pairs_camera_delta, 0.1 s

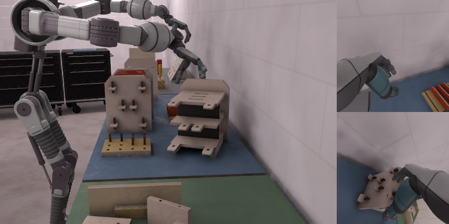R 104 -156 1677, -14 96 -24, 86 0 -51, 109, tips 21 -7 153, 33 122 156, 9 124 154. L 85 -488 2333, 4 97 -22, -100 3 -4, 42, tips 21 -27 153, 34 -89 154, 9 -89 154. Base. Camera 565, -1 -96 -26

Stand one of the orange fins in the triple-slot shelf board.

R: position x=-3 y=+9 z=+35 rotation rx=+1.1 ry=+7.3 rz=+2.5 grip=-17 thumb thumb_x=+0 thumb_y=+10 thumb_z=+0 index index_x=+1 index_y=-6 index_z=-2 middle middle_x=+0 middle_y=-11 middle_z=+0 | L: position x=+1 y=+1 z=+1 rotation rx=+0.0 ry=+0.0 rz=+0.1 grip=+1 thumb thumb_x=+0 thumb_y=+0 thumb_z=+0 index index_x=+0 index_y=+0 index_z=+0 middle middle_x=+0 middle_y=+0 middle_z=+1 | base forward=+0 left=+0 turn_left=+0.0
